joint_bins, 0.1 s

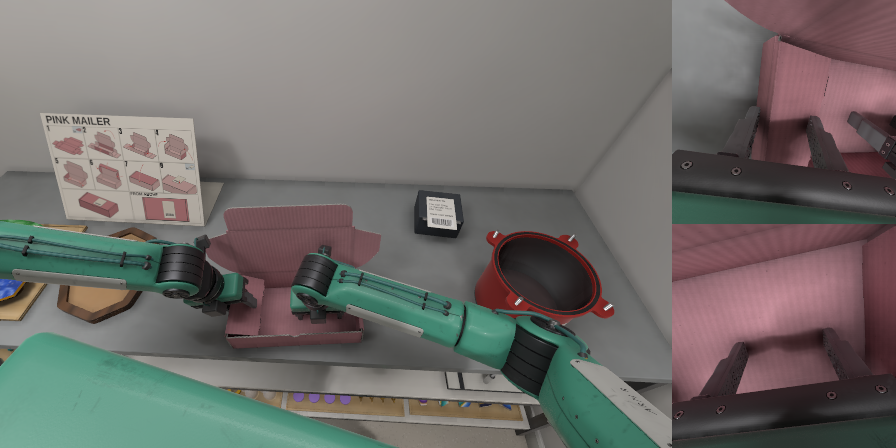R joints 48 0 -87 88 40 -88 68, 438 150 816, 14 4 -99, 31 -95 0, 80. L joints 73 75 -116 129 45 -47 89, 389 319 865, 25 -17 -95, 29 -93 24, 50. Torso joints 735. Base. Head 16 49. Camera 127 23 1523, 63 18 -76, 27 -96 0

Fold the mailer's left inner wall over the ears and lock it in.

128 128 128 128 128 128 128 186 122 123 128 130 106 115 143 103 128 128 128 128 128 128
